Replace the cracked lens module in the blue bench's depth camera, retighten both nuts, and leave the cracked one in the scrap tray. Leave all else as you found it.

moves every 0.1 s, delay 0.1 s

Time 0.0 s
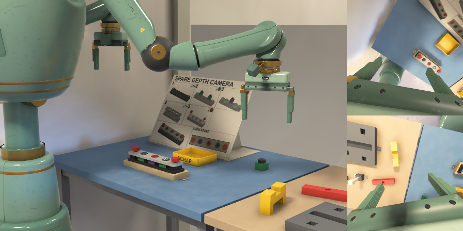C511 R559568591500600500408500539110e487522589 L444543704501600500592500461110e375509689

hold
B499499500
B498495500
B496489500
B493484500
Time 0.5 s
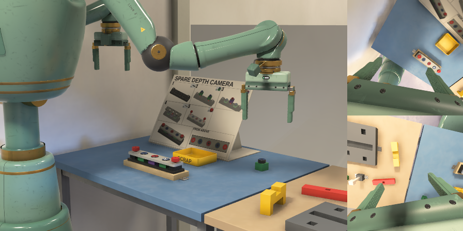C511 R559568591500600500408500539110e488522588 L444543703501600500592500461110e376509688

B491479500
B489475500
B487471500
R500500500 B486468500
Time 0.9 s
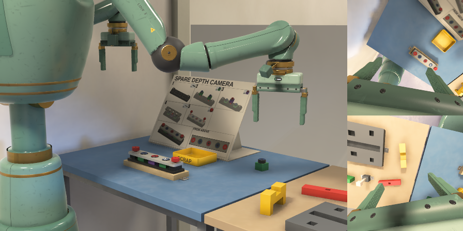C511 R567568583500600500408500539110e494522582 L451543696501600500592500461110e382509682

B486466500
B485465500
B485464500
B485465500
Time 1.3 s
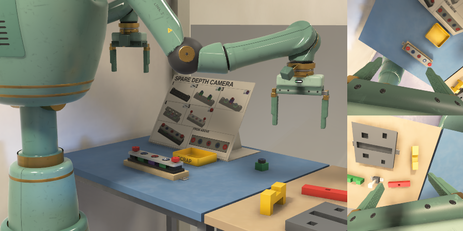C511 R578568572500600500408500539110e505522571 L462543684500600500592500461110e392509671

B486466500
L499499500 B486469500
B488472500
B490476500
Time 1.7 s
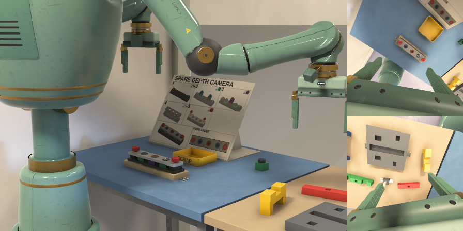C511 R588568561500600500408500539110e515522560 L473543673500600500592500461110e403508660

B492481500
B494486500
B496492500
hold
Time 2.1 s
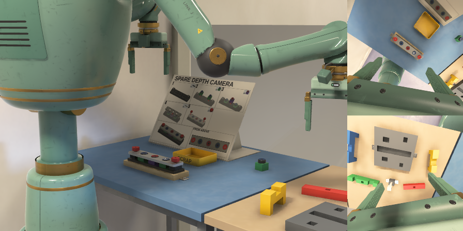C511 R593568556500600501408500539110e521522554 L478543668500600501592500461110e409509654

hold
hold
hold
R500500499
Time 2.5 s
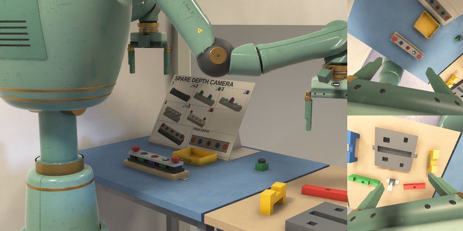C511 R593568556500600500408500539110e522522553 L478543668501600500592500461110e410509653

hold
hold
hold
hold
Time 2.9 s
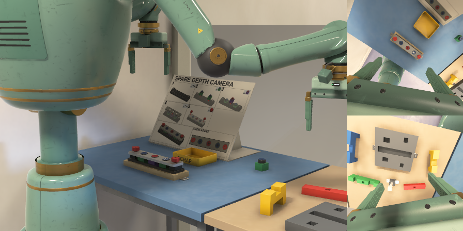C511 R593568555500600500408500539110e522522553 L478543668501600500592500461110e410509653

hold
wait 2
Re501504497 L499499500e501503502
R500499500e501507495 Le501506503
Re502509493 L500499500e502508504
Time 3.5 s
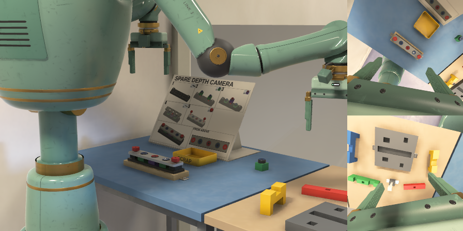C511 R593568555500600500408500539110e522523552 L478543668501600500592500461110e410509653

R500498500e503510492 Le502507506
Re503512491 Le502508509
Re504513490 Le501508512
R500498500e505513489 Le501507514
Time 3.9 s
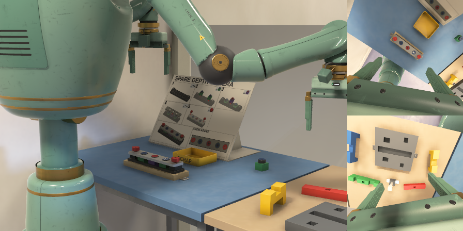C511 R593568555500600500408500539110e523527549 L478543668501600501592500461110e410512656

Re506513487 Le501505517
Re506513487 L500499500e500504519
Re506513486 Le500502520
Re507512486 Le500501519
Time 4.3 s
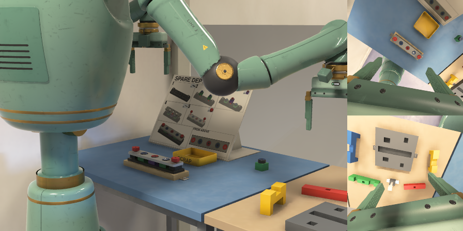C511 R593568555500600500408500539110e525533544 L478543668501600501592500461110e411515662

Re507511486 Le500501518
Re507510487 Le501501517
R500500500e507509487 Le501501516
Re507508488 Le501501514
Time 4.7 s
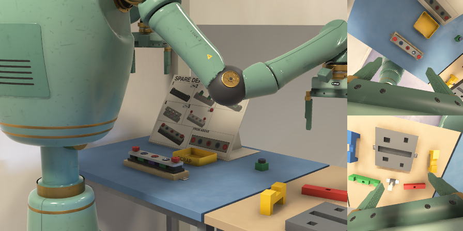C511 R593568555500600500408500539110e527537539 L478543668501600501592500461110e411516670

Re506507490 Le501501511
Re505505492 L500500501e501501509
Re504504493 Le501501507
Re503504495 L499500500e501501506
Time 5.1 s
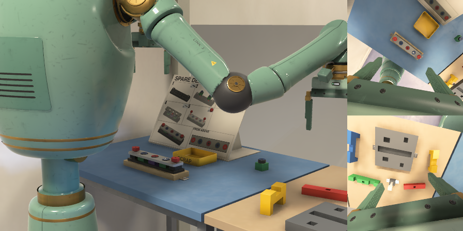C511 R593568555500600500408500539110e530540534 L478543668501600501592500461110e411516675

R500500500 Le500501504
hold
hold
hold
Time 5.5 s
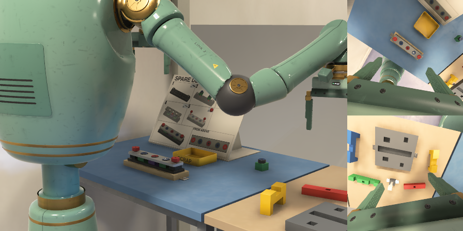C511 R593568555500600500408500539110e531541533 L478543668501600501592500461110e412516677

L500501500
hold
hold
R492500507500497499460 L492500508500508500460e491497508
R483500516500493499460 L483502517499516501460e482497513
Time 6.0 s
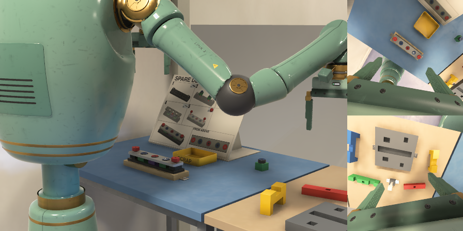C511 R593568555500600500408499539110e531541533 L478543668501600500592500461110e412516676

R472500526500491500460 L477513524499520501460e475505513
R466499533500491500474 L477526524500520500474e473516508
R463500536500491500500 L482540518500520500500e476525502
R461500537500490501500 L488549511500520500500e482530495
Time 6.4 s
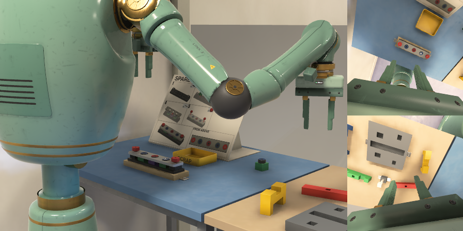C511 R583568565501600500404501528044e527543530 L470548676500600500579500439043e403519681

R461500538500490501500 L493554507500520500500e487534488
R461499538501491501500 L495554505500521500500e491539481
R460499538501491501500 L496555503500521499500
R460500538501491501500 L497554501500520499500
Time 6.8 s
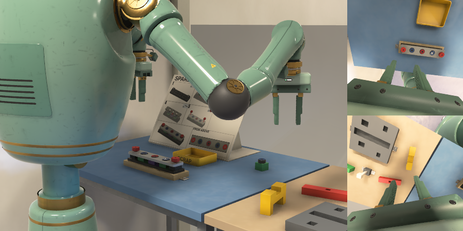C511 R569568578501600499401501516044e527543529 L467567680500600500562500421043e397532677

R460500539501491500500 L499550500501520499500
R461500539501491500500 L499544500501520500500
R461501539501490501500 L500535500500521500500
R461502538501490501500 L500524500500523499500
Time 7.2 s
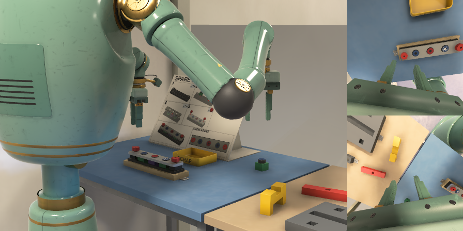C511 R551568596501600499400501502044e530543534 L466591681499600500533500405043e395545668

R460502538501491501500 L500513499500533499500
R460503538501491501500 L500504500500545499500
R461505538501491500500 L501499500500552499500
R461507538501491500500 L500499500500553499500
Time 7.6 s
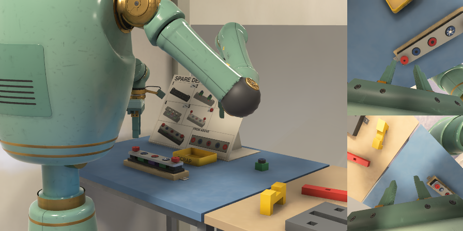C511 R535569612500600499401500488044e536544546 L466597681500600500486500401043e395546667

R461509538501491501500 L499500500500553499500
R461511538501491501500 L499500500500553500500
R462515537501490501500 L500499500500554500500
R463519536501490501500 L500499500499553500500
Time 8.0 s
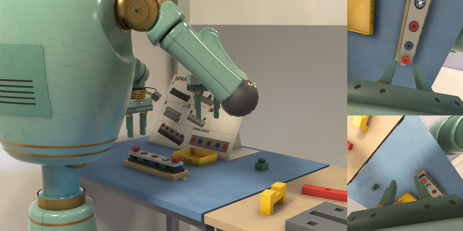C511 R519573627500600499403500475044e536548564 L466597681500600500421500438043e394544668

R465526533501491500500 L500500499499553499500
R469531530501491500500e470520525 L500500499500553499500
R476534523501491500500 L500499500500553499500
R484535516501491500500 L500499500500550500500
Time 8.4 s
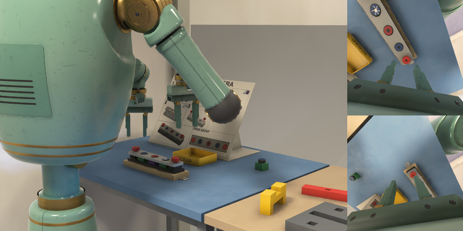C511 R505584640500600499407500462044e527556577 L466597681500600500401500511043e394543670

R491531508500490500500 L500500500500532500500
R496524503500491500500
R499513501501495500500 L500499499500502500500
R500504500501498500500 L500499499
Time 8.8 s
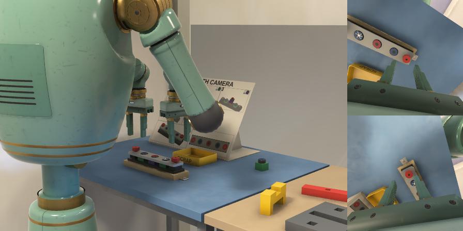C511 R500596645500600499413499450044e517562578 L466597681500600500416500555043e394542671

R500500500
hold
R499501500 L499501500
R495506499 L497507501
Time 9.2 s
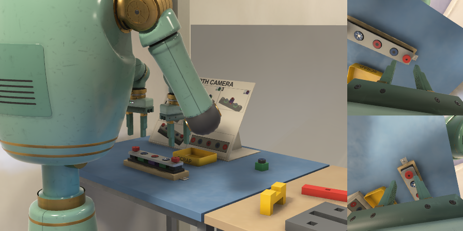C511 R500597645500600500414500449044e515562577 L466597681500600500417500555043e394542671

R490512499 L496514501
R491520499 L497521501
R495526499 L498524500
R499525499e475510493 L499522500
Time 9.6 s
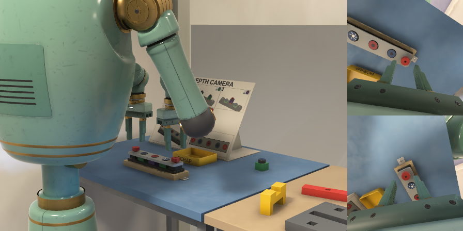C511 R497602645500600500414500449044e511565576 L465603681500600500417500555043e394544669

R500519499500500499500e480507495 L500516499
R500510499 L500508500
hold
hold
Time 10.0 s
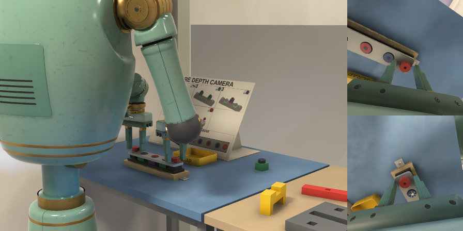C511 R497610645500600500414500449044e503568574 L465610681500600500417500555043e395546667

R500499500500500500460 L500499500500500500460
R500500500500500500460 L500500500500500500460
R500500500500500500460 L500500500500500500474
R499500499500500500490
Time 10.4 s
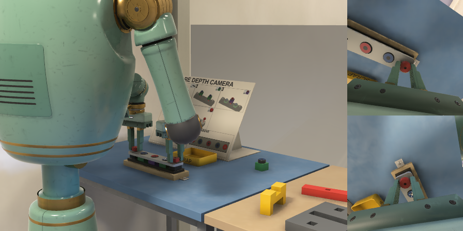C511 R497610645500600500414500449025e503568574 L465610681500600500417500555024e395546667

R499500499500500500490
R499500499500500500490
hold
R500500500
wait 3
R500500500500478500500e496501500 L500500500500481500500
R500500500500456500500e497501500 L500500500500462500500
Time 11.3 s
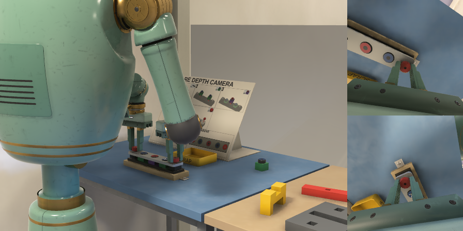C511 R497610645500600500414500449024e503568574 L465610681500600500417500555024e395546667

R499500500499446500500e500500500 L500500500500453500500
R499500500499445500500e501500501 L500500500500452500500
R499500500499445500500e501499500 L500500500500452500500
R499500500499446500500e500500500 L500500500501453500500e501507491
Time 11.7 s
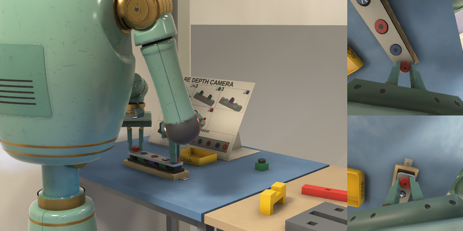C511 R497610645500600500466500406024e502568574 L465610681500600500400500498024e394547665

R499500500499446500500e500500501 L500500500501453500500
R499500500499445500500e502500501 L500500500500452501500
R499500499499445500500e500500501 L501500500500452501500
R499500499499445500500e500500501 L501500500500452500500
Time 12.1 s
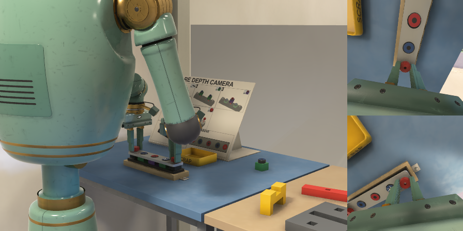C511 R497610645500600501552501414024e503568574 L465610681500600500430500429024e395550662

R499500499498446500500e501499501 L500500499501453500500
R499500499498446500500e501499502 L500500500500453500500
R500500499499445500500e502499501 L500500500500453500500
R500500499499445500500e501500501 L501500500500452500500
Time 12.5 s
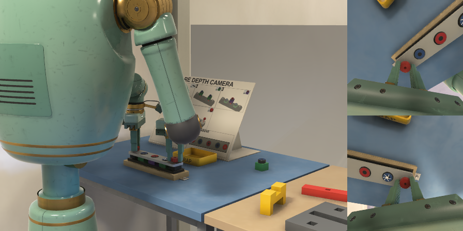C511 R497610645500600500597501476024e503568574 L465610681500600500490500400024e396552659

R500500499499445500500e501500501 L501500500500452501500
R500500499499446499500e502499501 L501500500500453501500
R500500499499445499500e500500501 L501500500501453500500
R500500499499445500500e500500501 L501500500501452500500
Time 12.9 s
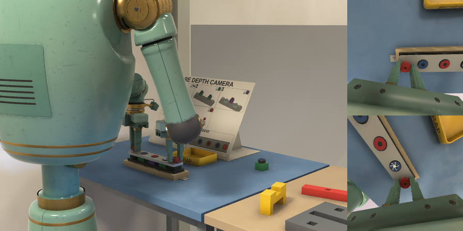C511 R497610645500600500586500552024e503568574 L465610681500600500555500417024e397554655

R500500499499445500500e502500501 L501500500501452500500
R500500499499446500500e501499501 L500500500501453500500
R500500500499446500500e502499501 L500500500501453500500
R500500500499449500511 L500500500501456500511
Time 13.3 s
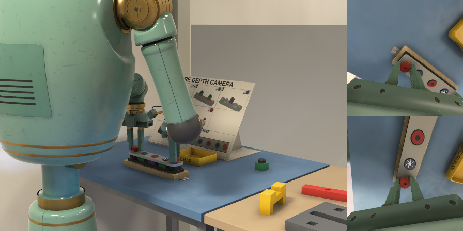C511 R497610645500600501533500594024e503568574 L465610681500600500593500463024e399556650

R500500500499467500500 L500500500500471501500
R501499500499487500500
R500499500e498500501
Re497501500 L500499500
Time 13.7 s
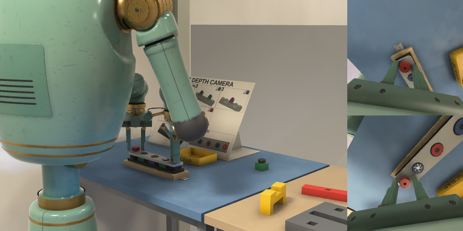C511 R497610645500600500484500599035e507566574 L465610681499600499600501505035e402557647

hold
hold
hold
R499500500500523500500 L500499500500523499500
